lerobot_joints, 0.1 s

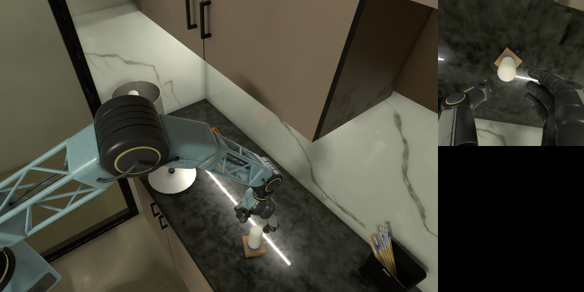R joints 41 55 11 85 -12 40 -106, 702 -433 181, 3 0 -100, 17 99 0, 63, tips 0 -44 176, 30 42 178, 0 42 178, -30 41 178. Torso joints 694. Camera 160 -621 1141, 58 39 -72, 56 -83 1
{"j1.pos": 41.5, "j2.pos": 54.7, "j3.pos": 11.1, "j4.pos": 84.7, "j5.pos": -12.4, "j6.pos": 40.1, "j7.pos": -106.0, "grip.pos": 41, "thumb_x.pos": 0.0, "thumb_y.pos": -43.9, "thumb_z.pos": 175.8, "index_x.pos": 30.3, "index_y.pos": 41.8, "index_z.pos": 177.9, "middle_x.pos": 0.0, "middle_y.pos": 41.9, "middle_z.pos": 178.3, "ring_x.pos": -30.3, "ring_y.pos": 41.3, "ring_z.pos": 178.3, "t1.pos": 694.5}

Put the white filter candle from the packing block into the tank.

{"j1.pos": 41.8, "j2.pos": 55.6, "j3.pos": 10.6, "j4.pos": 83.1, "j5.pos": -12.9, "j6.pos": 42.2, "j7.pos": -106.6, "grip.pos": 41, "thumb_x.pos": 0.0, "thumb_y.pos": -44.1, "thumb_z.pos": 175.7, "index_x.pos": 30.3, "index_y.pos": 41.6, "index_z.pos": 177.9, "middle_x.pos": 0.0, "middle_y.pos": 42.0, "middle_z.pos": 178.3, "ring_x.pos": -30.3, "ring_y.pos": 41.0, "ring_z.pos": 178.4, "t1.pos": 694.5}
